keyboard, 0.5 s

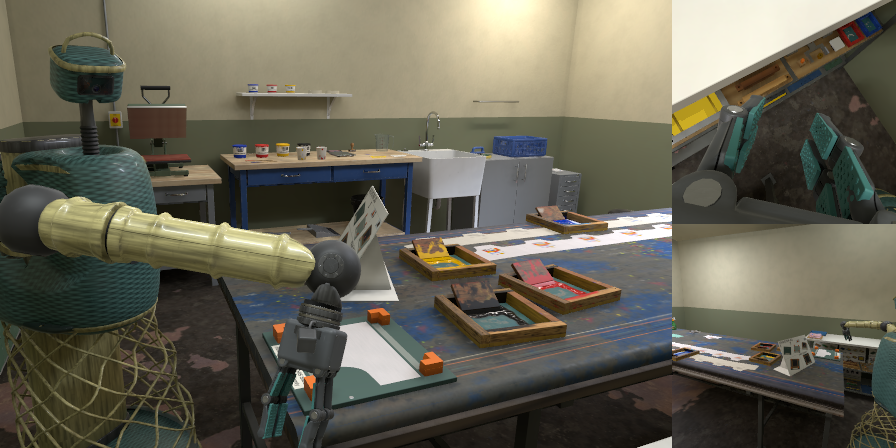R -56 457 607, -23 87 -44, -90 -1 44, 50. Base. Camera 597, 0 26 97, 100 -1 0

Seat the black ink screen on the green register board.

> d1 w1 B 0 0 3.7
